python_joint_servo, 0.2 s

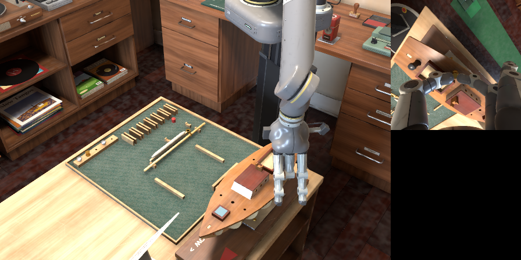R joints -68 51 -7 88 -5 49 -20, 326 543 981, 0 -1 -100, 42 91 -1, 5, tips 0 -17 158, 30 110 169, 0 12 160, -30 106 171. Torso joints 927. Base. Camera 888 1158 1806, -34 -69 -64, -89 46 -2
arm.servo_j([-1.185, 0.891, -0.114, 1.542, -0.087, 0.849, -0.344])
arm.gripper.move(0.005)
arm.move_thumb(0.000, -0.017, 0.158)
arm.move_index(0.030, 0.110, 0.169)
arm.move_middle(0.000, 0.012, 0.160)
arm.move_ring(-0.030, 0.106, 0.171)
torso.move(0.927)
base.move(0.000, 0.000, 0.000)

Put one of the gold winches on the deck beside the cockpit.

arm.servo_j([-1.185, 0.893, -0.113, 1.544, -0.086, 0.844, -0.343])
arm.gripper.move(0.000)
arm.move_thumb(0.000, -0.015, 0.157)
arm.move_index(0.030, 0.115, 0.165)
arm.move_middle(0.000, 0.008, 0.159)
